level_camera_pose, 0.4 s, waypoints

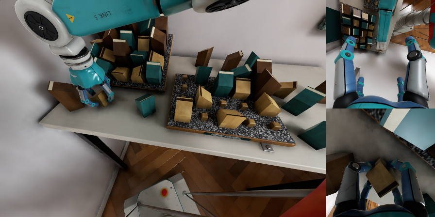R -213 261 271, -6 99 8, 94 9 -33, 42, tips 0 -27 123, 27 0 123, 0 28 123, -29 0 123. L -157 -233 260, 0 100 0, 76 0 -65, 126, tips 0 73 123, 73 0 123, 0 -73 123, -73 0 123. Base. Head -23 50. Camera 282, 0 77 64, 100 0 0
R447565318494599508594509467042t500500500i500500500m500500500r500500500 L461442315500600500576500435126t500500500i500500500m500500500r500500500 B500500500 E500500

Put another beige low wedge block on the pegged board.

R455555319495599509587508452023t500525487i465500479m500465480r534500480 E501500
